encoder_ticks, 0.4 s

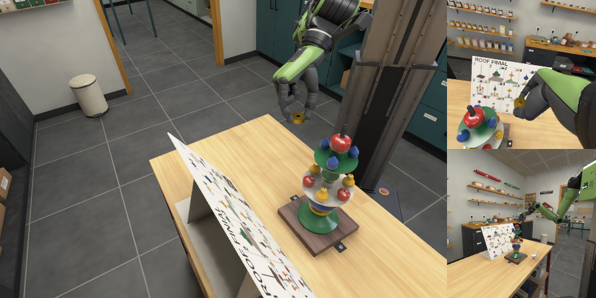R joints 4 24 120 -87 72, 511 -300 1081, 35 21 -91, 54 -84 1, 13, tips 16 26 125, 15 65 125, 7 45 63, -10 43 56. Torso joints 890. Camera 975 -286 1403, -68 -28 -67, -31 95 -8
2096,2321,3415,1062,2866,13,16,26,125,15,65,125,7,45,63,-10,43,56,890

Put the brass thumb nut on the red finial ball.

2218,2196,3427,969,2688,0,17,44,120,18,47,120,7,44,63,-10,43,56,890
